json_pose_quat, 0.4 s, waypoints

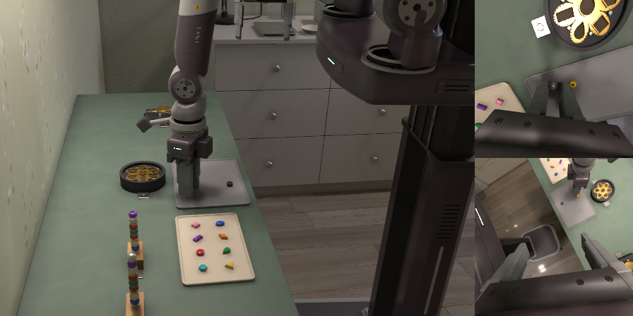R 280 -46 291, 6 43 -90, 98 -21 -4, 94. L 438 154 25, -1 0 -100, -40 -92 0, 23. Base. Camera 423 1107 582, -8 -89 -46, -100 7 3
{"right": {"position": [0.280, -0.046, 0.291], "rotation": [0.154, -0.760, -0.611, -0.161], "gripper": 0.094}, "left": {"position": [0.438, 0.154, 0.025], "rotation": [0.000, 0.979, -0.202, -0.003], "gripper": 0.023}, "base": [0.000, 0.000, 0.000]}

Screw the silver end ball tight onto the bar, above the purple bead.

{"right": {"rotation": [0.154, -0.760, -0.611, -0.160]}, "left": {"position": [0.438, 0.154, 0.015]}}
